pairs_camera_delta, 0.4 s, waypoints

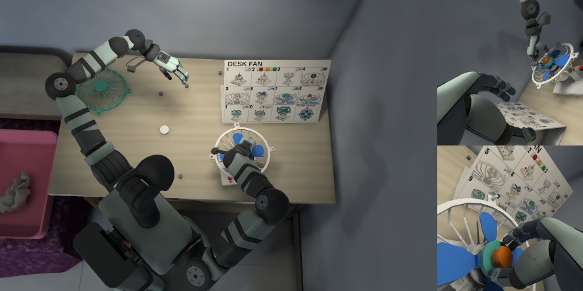R 90 18 1499, -4 35 94, 49 -81 32, 38, tips 12 14 105, 20 65 105, 5 65 105, -8 33 55. L -151 -241 1449, 31 48 82, -86 -23 46, 53, tips 12 -6 104, 20 -72 105, 5 -72 105, -8 -34 55. Base. Camera 1580, 5 -36 -93

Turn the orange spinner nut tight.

R: position x=-1 y=+0 z=-1 rotation rx=+2.6 ry=-19.1 rz=-46.5 grip=+1 thumb thumb_x=+0 thumb_y=+0 thumb_z=+0 index index_x=+0 index_y=+0 index_z=+0 middle middle_x=+0 middle_y=+0 middle_z=+0 ring ring_x=+0 ring_y=+0 ring_z=+0 | L: position x=+1 y=+0 z=+0 rotation rx=+0.0 ry=-0.1 rz=+0.0 grip=-1 thumb thumb_x=+0 thumb_y=+0 thumb_z=+0 index index_x=+0 index_y=+0 index_z=+0 middle middle_x=+0 middle_y=+0 middle_z=+0 ring ring_x=+0 ring_y=+0 ring_z=+1 | base forward=+0 left=+0 turn_left=+0.0
